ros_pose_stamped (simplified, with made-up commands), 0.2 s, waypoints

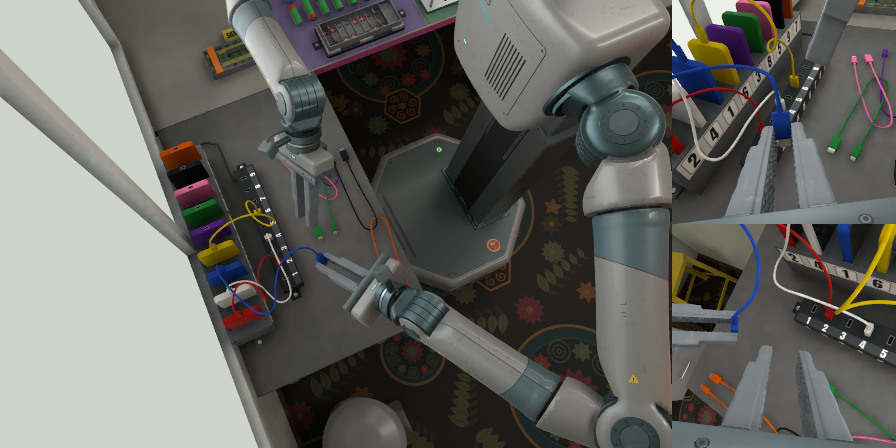R 526 65 209, 23 50 -83, 30 -85 -43, 25. L 528 167 177, 40 -72 -57, -88 -48 0, 16. Base. Camera 609 388 1226, -12 -27 -96, -91 42 0
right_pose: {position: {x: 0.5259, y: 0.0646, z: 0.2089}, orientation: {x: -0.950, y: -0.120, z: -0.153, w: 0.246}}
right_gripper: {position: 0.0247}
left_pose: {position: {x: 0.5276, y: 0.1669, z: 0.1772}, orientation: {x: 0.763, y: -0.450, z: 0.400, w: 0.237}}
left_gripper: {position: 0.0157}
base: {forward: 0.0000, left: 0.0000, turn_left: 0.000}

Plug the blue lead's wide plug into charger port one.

right_pose: {position: {x: 0.4951, y: 0.0616, z: 0.1922}, orientation: {x: -0.926, y: -0.154, z: -0.127, w: 0.320}}
left_pose: {position: {x: 0.5119, y: 0.1294, z: 0.1483}, orientation: {x: 0.763, y: -0.448, z: 0.403, w: 0.236}}
left_gripper: {position: 0.0000}
base: {forward: 0.0000, left: 0.0001, turn_left: 0.000}
